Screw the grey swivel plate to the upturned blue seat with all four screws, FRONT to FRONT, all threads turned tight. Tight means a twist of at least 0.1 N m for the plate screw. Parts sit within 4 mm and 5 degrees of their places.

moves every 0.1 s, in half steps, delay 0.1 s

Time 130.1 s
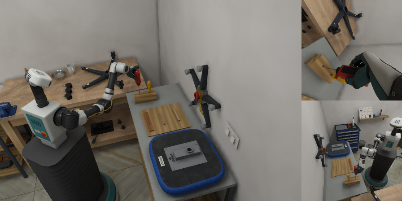C539 R449772651558581511473507596036t516521624i520572626m503571625r487570622l472571610e392782582

R495494498
hold
hold
R497494499
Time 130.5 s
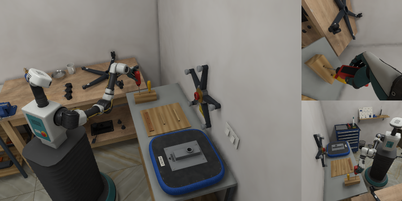C539 R449772651558581511473507596036t516521624i520572626m503571625r487570622l472571610e392783581

hold
R501498502501500502500
R499504507
R496508506
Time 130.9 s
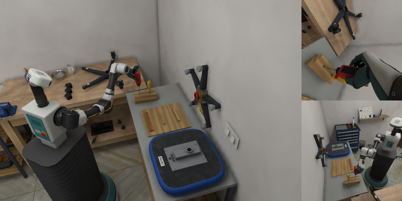C539 R450773652557581511472507596036t516521624i520572626m503571625r487570622l472571610e392783581

R495510503
R496512500
R496514497
R496522497
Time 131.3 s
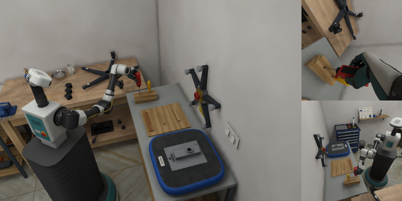C539 R449776653557581511472506596036t516521624i520572626m503571625r487570622l472571610e392784581

R497528499
R497536499
R497536499
R496534497
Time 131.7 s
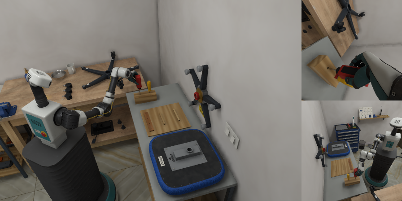C539 R450783653557581511472506596036t516521624i520572626m503571625r487570622l472571610e391788579

R495528498
R495522498
R496514500
R497506499
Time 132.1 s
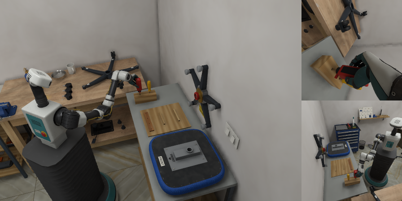C539 R449790653557581511472506596036t516521624i520572626m503571625r487570622l472571610e390793577

R496502497
hold
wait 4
R497492499
hold
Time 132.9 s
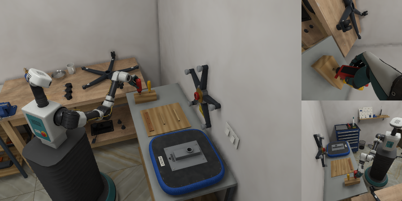C539 R449791653557581511472506596036t516521624i520572626m503571625r487570622l472571610e390794576

hold
hold
R497496499500500500500t499519496i500491499m500495499r500497499
Rt499500500i500499500m500499500r500499500
Rt500498500i500502500m500502500r500502500l500502500
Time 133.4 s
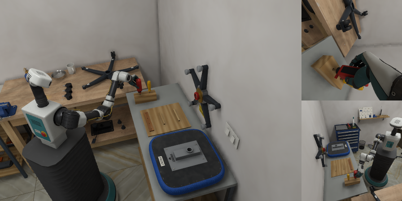C539 R450791653557582511472506596037t515520625i520573626m503572626r487571622l472571610e390794576

Rt500497500i500504500m500504500r500504500l500505500
Rt500491499i500510499m500511499r500508500l500511500
Rt500480499i500521499m500520500r501516501l500518499
Rm501518500r500521500l500517498
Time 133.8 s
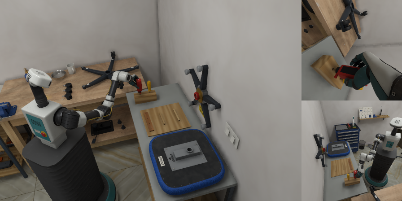C539 R450791653557581511472506596052t516513624i520581626m503580625r487577622l472579610e390793576

Ri501510500
Rt499497500l500505498
Rr500502499l500503499
R489484496l500503499
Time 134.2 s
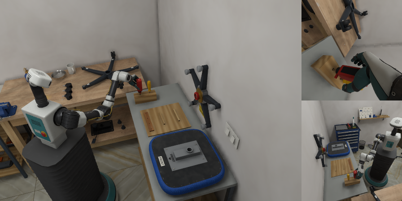C539 R450791653557581511472506596081t515498624i521595625m504595626r487596622l472594607e390793576

R477462494
R464436491
R454420489
R451408486
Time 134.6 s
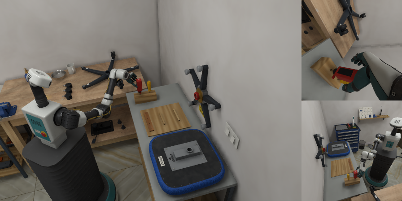C539 R445783651557581511472506596081t515499624i521595626m504595625r487596621l472596606e388792578

R451406486
R457414485
R467432487
R479456493
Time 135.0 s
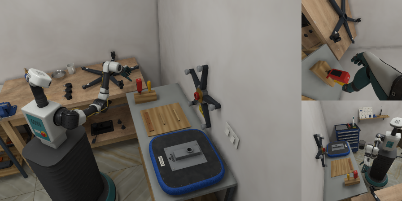C539 R436765649557581511472506596081t515499624i521595626m504595625r487596621l472596606e385783585

R489478496
hold
hold
hold
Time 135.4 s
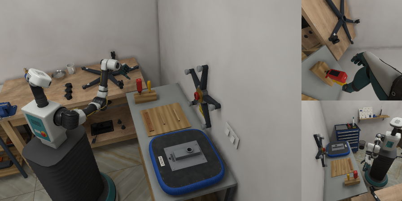C539 R434761648557581511472506596081t515499624i521595626m504595625r487596621l472596606e384780587

hold
hold
hold
hold
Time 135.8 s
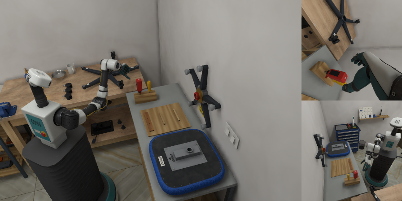C539 R434761648557581511472506596081t515499624i521595626m504595625r487596621l472596606e384780587

hold
hold
hold
hold
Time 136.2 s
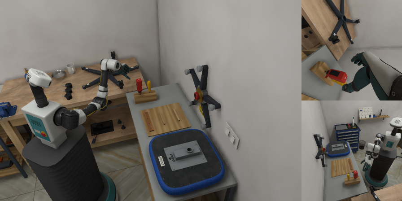C539 R434761648557581511472506596081t515499624i521595626m504595625r487596621l472596606e384780587

done
